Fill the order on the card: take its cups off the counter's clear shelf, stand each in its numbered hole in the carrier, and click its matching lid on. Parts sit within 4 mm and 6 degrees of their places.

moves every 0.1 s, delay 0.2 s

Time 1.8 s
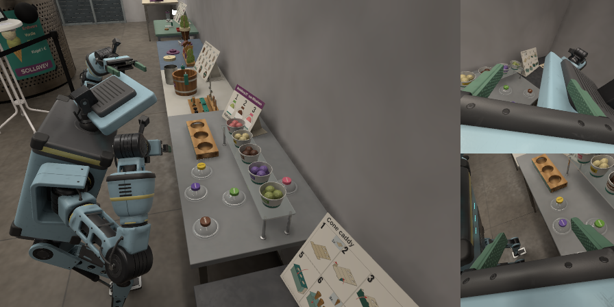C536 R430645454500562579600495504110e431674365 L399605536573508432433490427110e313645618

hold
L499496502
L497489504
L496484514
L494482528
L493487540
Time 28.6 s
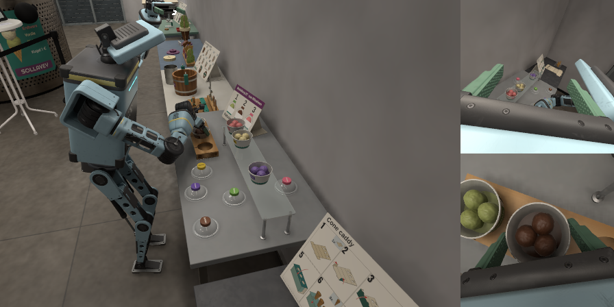C536 R457717605533586538575500434099e432684509 L426568648561508421422491438110e358630710

hold
R500500500500500500511
hold
hold
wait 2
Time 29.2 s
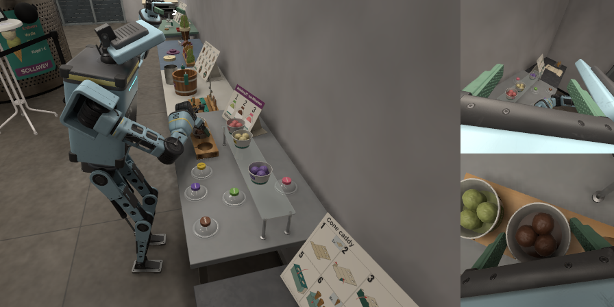C536 R457717605533586538575500434110e432684509 L426568648561508421422491438110e358630710

hold
R499492498
R497481496
R496467493
R497458489499501501500
R510457483500502501500
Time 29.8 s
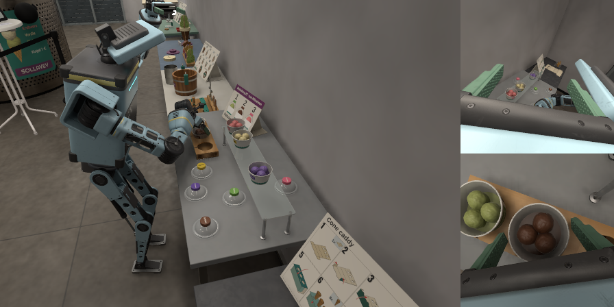C536 R456712604533586538576500434110e434681508 L426568648561508421422491438110e358630710

R524463478500503500500
R532466474500504500500
R533467474500505500500
R535469474499505500500
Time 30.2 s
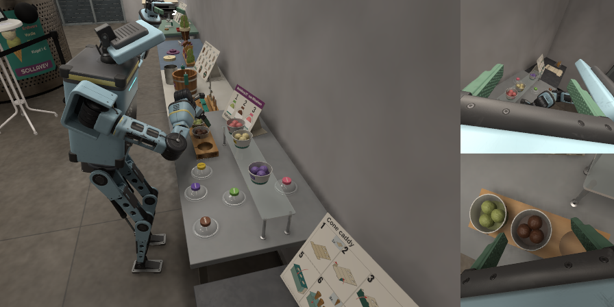C536 R462694596534586537573500432110e439673503 L426568648561508421422491438110e358630710

R537471474499505500500
R540477475500505500500
R543484476500505500500
R546492478500504500500
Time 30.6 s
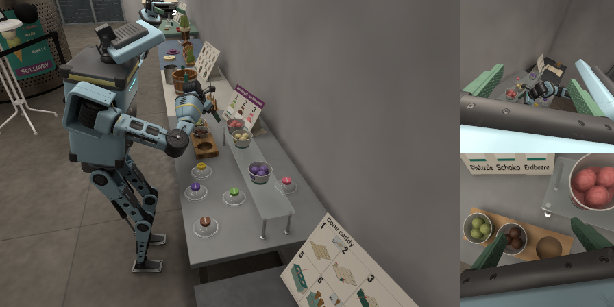C536 R478681585537587534568500427110e443665498 L426568648561508421422491438110e358630710

R546497481500503500500
R536503487500503500500
R523505493
R510504498
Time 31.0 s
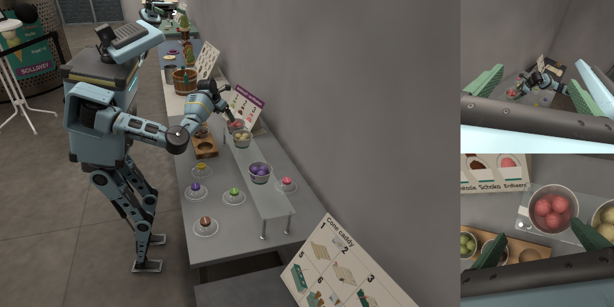C536 R497678576538587532564500423110e445660496 L426568648561508422422491438110e358630710

R503501499
R500500500
hold
R500502501
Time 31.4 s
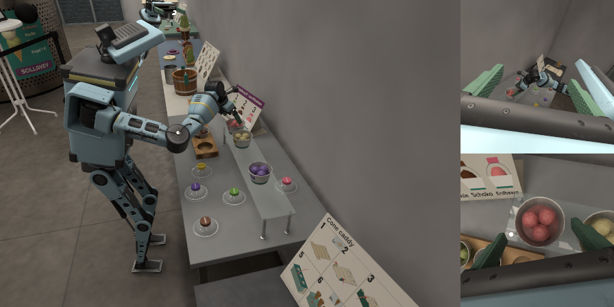C536 R501679575539587532563500422110e445660496 L426568648561508421422491438110e358630710

R504508502
R508514503
R509517505
R508518506
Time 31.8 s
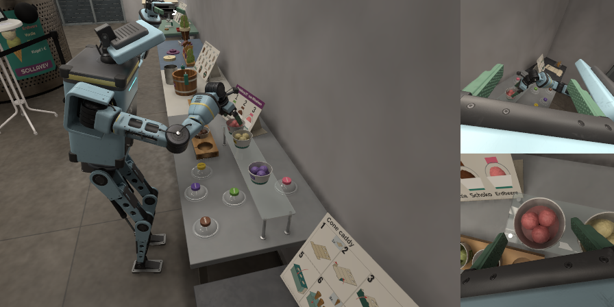C536 R504683576539587532563500422110e445661497 L426568648561508421422491438110e358630710

R506516506e497508508
R505512504
R503506502
hold
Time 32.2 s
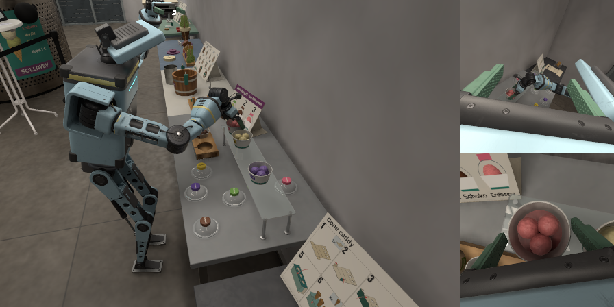C536 R506689578539587532563500422110e444664500 L426568648561508422422491438110e358630710

hold
R500500500500500500484
hold
hold
hold
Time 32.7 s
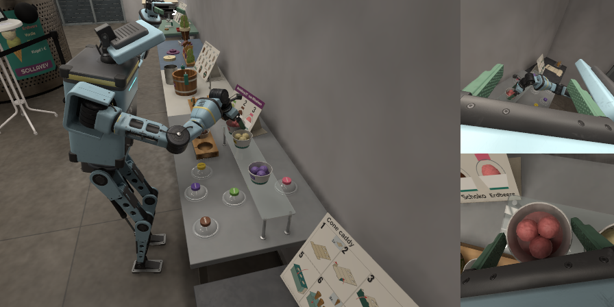C536 R506689578539587532563500422100e444664500 L426568648561508421422491438110e358630710

hold
hold
R496493500
R490486500
R474485500500499499500
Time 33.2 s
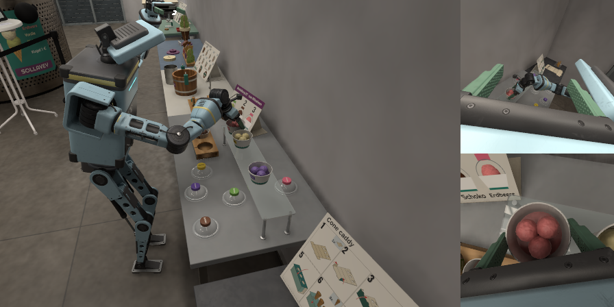C536 R506689578538587532563500422098e444664500 L427568648561508421422490438110e358630710

R456490499500498500500
R448494498500498500500
R448498499500497501500
R452513502500497501500
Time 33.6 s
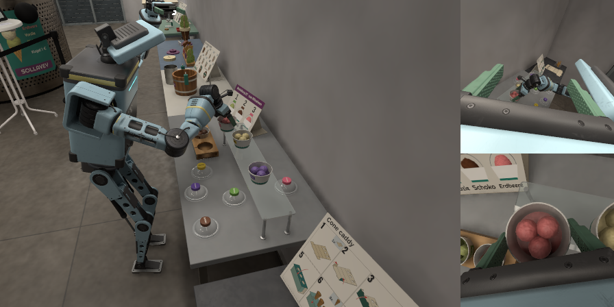C536 R490684578539586533565500424098e442666494 L426568648561508421422491438110e358630710

R458528504500497501500
R466539506500497500500
R473542507500497500500
R482535505
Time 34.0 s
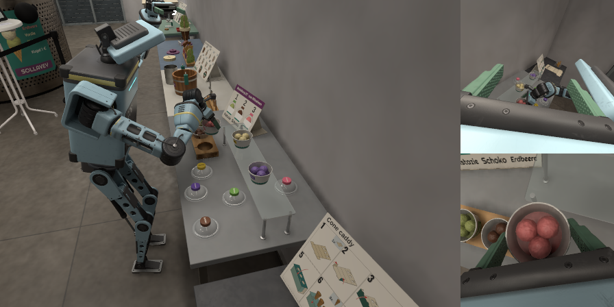C536 R470696580537586534568500427098e438675490 L426568648561508421422490438110e358630710

R491523503500499500500
R497512501
hold
hold
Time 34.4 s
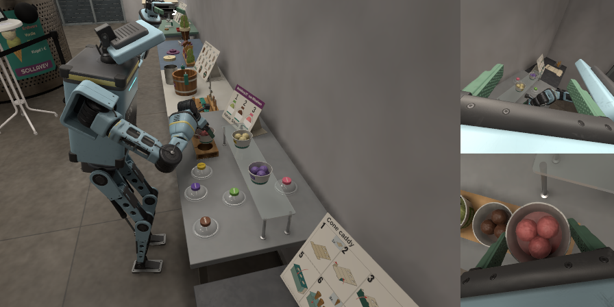C536 R466705581536587535569500428098e434681489 L426568648561508421422491438110e358630710

R500499500
R499500499
R497503492
R496508486
R497518489
R498525496
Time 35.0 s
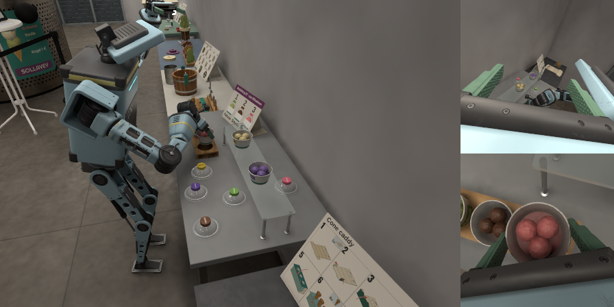C536 R466706578536586535569500428098e433681486 L426568648561508421422490438110e358630710

R500523499
R500517500
R500509500
hold
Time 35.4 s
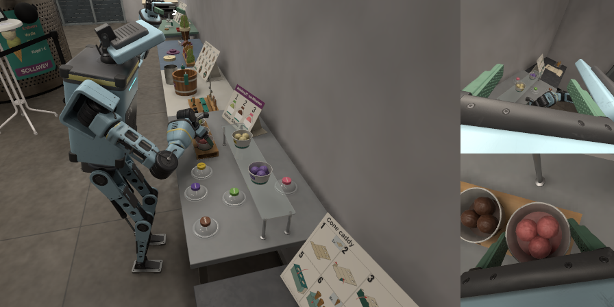C536 R465715576536586535569500428098e429685484 L426568648561508421422490438110e358630710

hold
hold
R500499500500500500513
hold
hold
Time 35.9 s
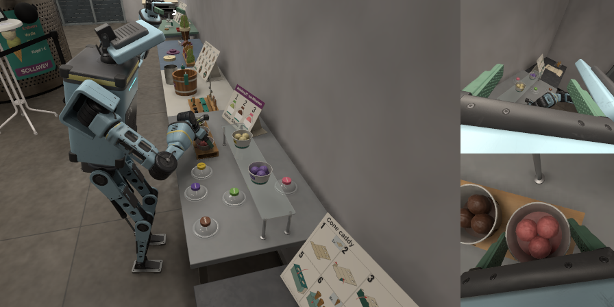C536 R465717576536587535569500428098e429685484 L426568648561508421422491438110e358630710

hold
hold
hold
R496492497
R493482492
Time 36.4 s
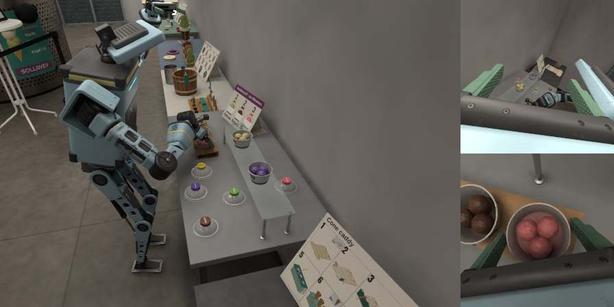C536 R465717576536586535569500428110e429685484 L426568648561508421422491438110e358630710

R492472483500501500500
R494469473500503500460
R506479462500507500460
R519494452500511500460
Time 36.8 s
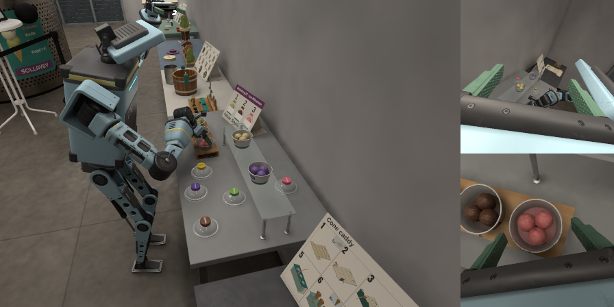C536 R462705567538586534567500426098e430682478 L426568648561508421422491438110e358630710

R526503448500514499472
R528504448500515499500
R527503448500516499500
R526503447500517498500
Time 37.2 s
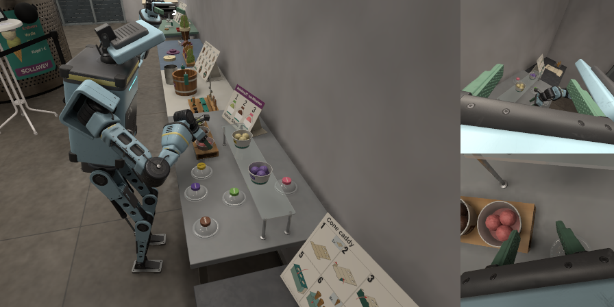C536 R472705548544586527552500415063e425679463 L426568648561508421422490438110e358630710

R526502447500517498500
R526503446500517499500
R527502446500517499500
R526503447500517498500
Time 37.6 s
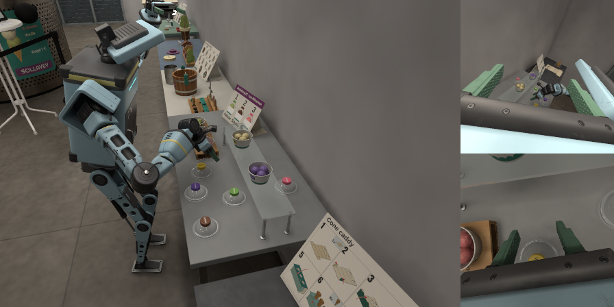C536 R484706525551585515529499404063e418676452 L426568648561508421422491438110e358630710

R525502447500517498500
R525502447500516499500
R525502448500514499500
R523502451500513499500
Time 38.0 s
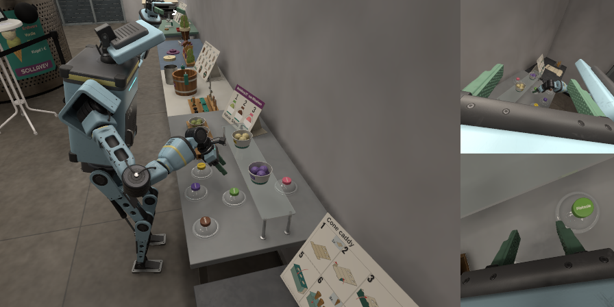C536 R495707502555584502505500400063e414673445 L426568648561508421422491438110e358630710

R518503461500509499500
R512503474500506499500
R506502487
hold
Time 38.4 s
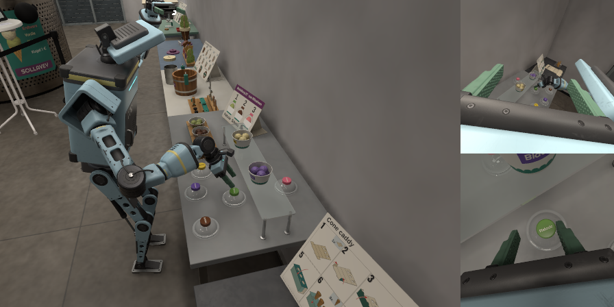C536 R503708485555583495490500400063e412671442 L426568648561508421422491438110e358630710

hold
hold
R500507500
R499514499
R499519499
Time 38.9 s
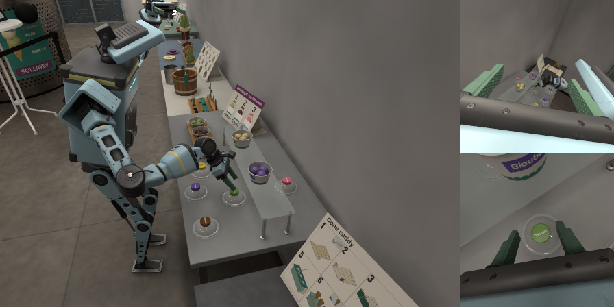C536 R504708484556583494489500401063e412671442 L426568648561508421422491438110e358630710

R500519500
R500517500
R500513500
R500508500
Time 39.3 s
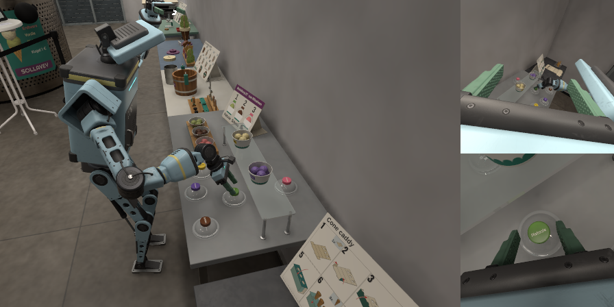C536 R504717484555583494489500401063e410674443 L426568648561508421422491438110e358630710

hold
R500500500
R500500500500500500468
hold
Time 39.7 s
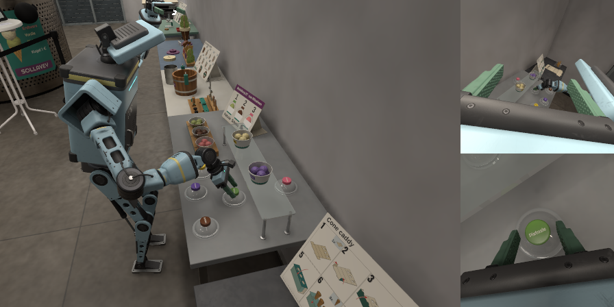C536 R504719484556583494489500401063e410675443 L426568648561508421422491438110e358630710

hold
hold
hold
hold
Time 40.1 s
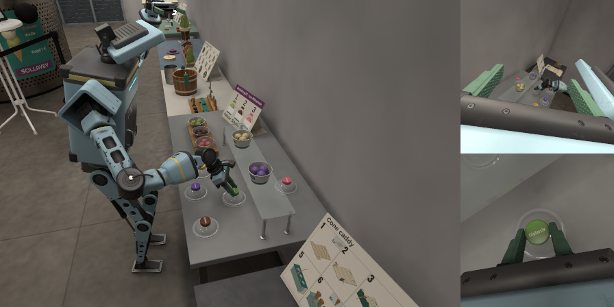C536 R504719484556583494489500401039e410675443 L426568648561508421422491438110e358630710

hold
R497492503500499500500
R492485508500498500500
R482481519500495500500
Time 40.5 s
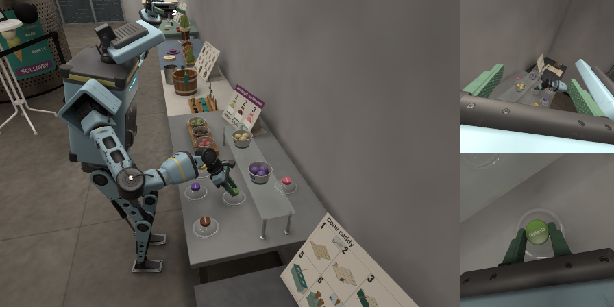C536 R503718484556583494490500401038e410674443 L426568648561508421422490438110e358630710

R471482530500493500500e496494493
R468483538500491500500
R470484542500490500500
R473484547501489501500
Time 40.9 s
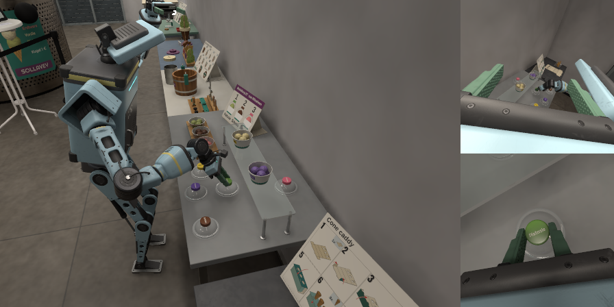C536 R493710496556583500500500400038e409672441 L426568648561508421422491438110e358630710

R477485549501488501500
R483486551500488500500
R487487553500487500500
R489487554500487500500
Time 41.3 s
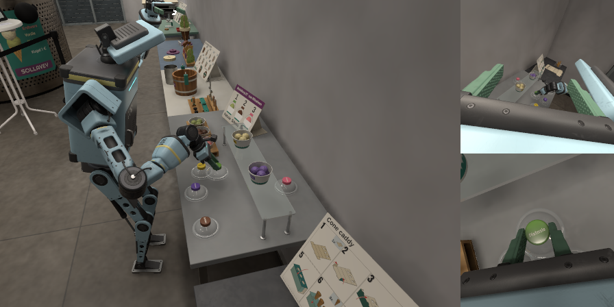C536 R482704517555583509517500401039e414675447 L426568648561508421422491438110e358630710

R490488554500487500500e525504530
R492490555500486500500e524502532
R492491555501486500500
R490492555501486500500
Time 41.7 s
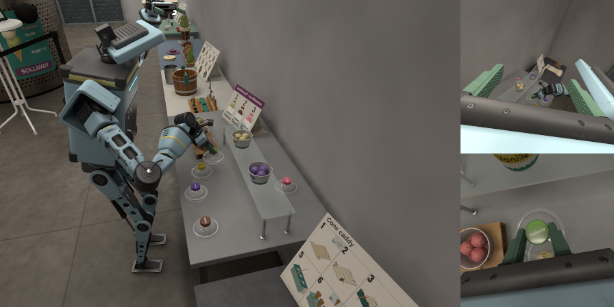C536 R477699540552583520536500407038e424678460 L426568648561508421422491438110e358630710

R487495554500486500500
R485495554500486500500
R483496553500486500500
R481497552500486500500
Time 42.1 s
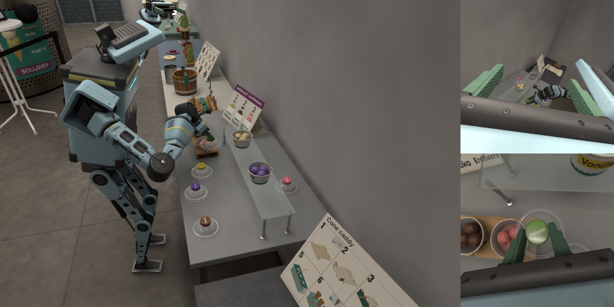C536 R472696564547583531555500417039e432679477 L426568648561508422422490438110e358630710

R481498552501487500500
R480499552501487500500
R480499552500487500500
R481498552500488500500
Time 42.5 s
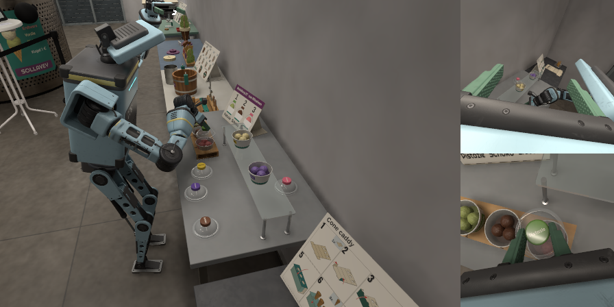C536 R464696586540583539571500429038e436679494 L426568648561508422422491438110e358630710

R481497552501488500500
R482497552501488500500
R484496552500489500500
R485497552500490500500
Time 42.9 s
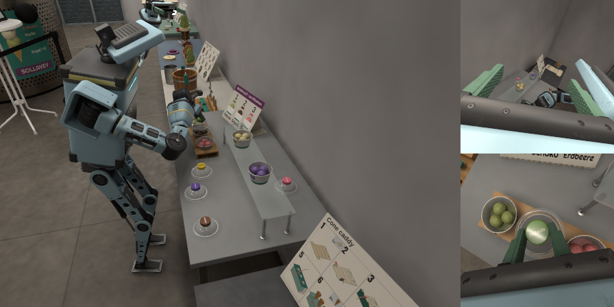C536 R455695609532583546583500444038e437676512 L426568648561508422422491438110e358630710

R486497550501491500500
R490499538501494500500
R493501524500496500500
R497501511
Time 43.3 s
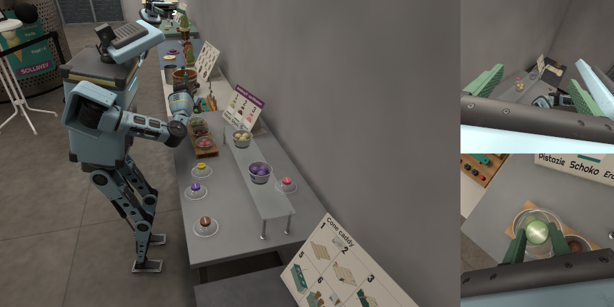C536 R449694631525583550589500455038e435672529 L426568648561508422422491438110e358630710

hold
hold
hold
R499510502
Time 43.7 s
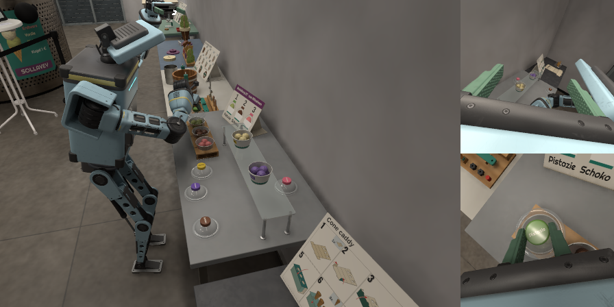C536 R449694632524583550590500456038e434671531 L426568648561508421422491438110e358630710

R497520504
R497519503
R499511501
R501507499
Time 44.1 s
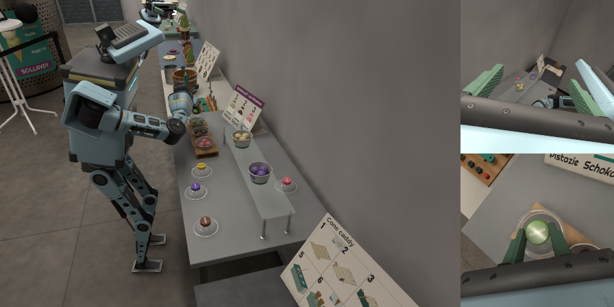C536 R448701634524583550590500456039e432674532 L426568648561508421422490438110e358630710

R500506499
R500505500
R500505500
R500507500
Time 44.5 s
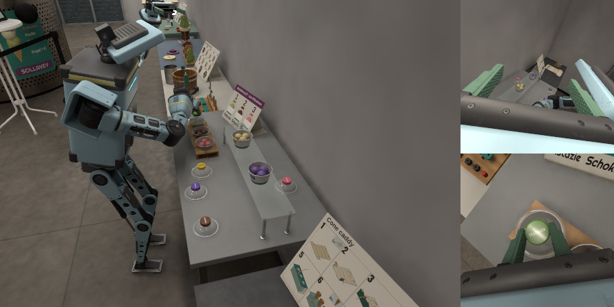C536 R448703633524583550590500456039e432675531 L426568648561508421422491438110e358630710

R500509500
R500510500
R499513500500500500500
hold
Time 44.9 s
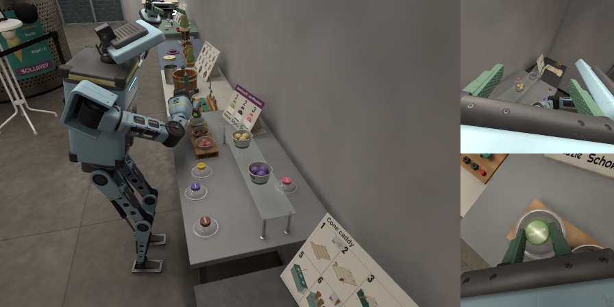C536 R448705633525582551590500456040e431676531 L426568648561508421422491438110e358630710

R499512500
hold
hold
R499506500498500502523
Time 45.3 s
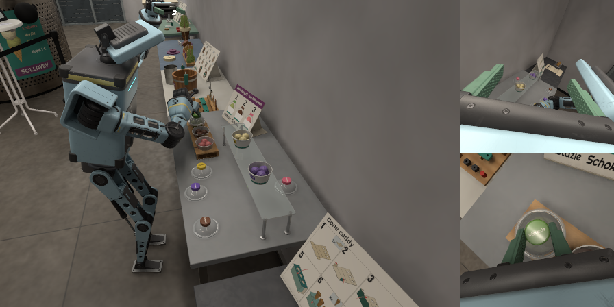C536 R448705633526582552590499456040e431676530 L426568648561508421422490438110e358630710

R499501500
R499499501
hold
hold
R500499499
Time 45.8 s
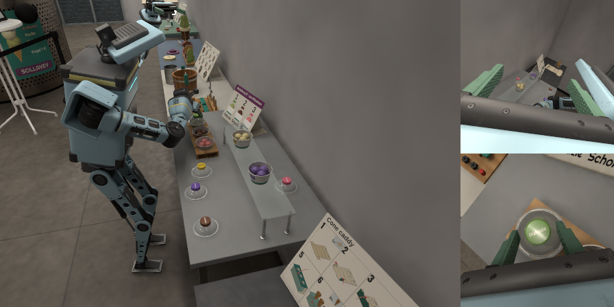C536 R448705634525583550590500456063e431676531 L426568648561508421422491438110e358630710

hold
hold
hold
R499492498
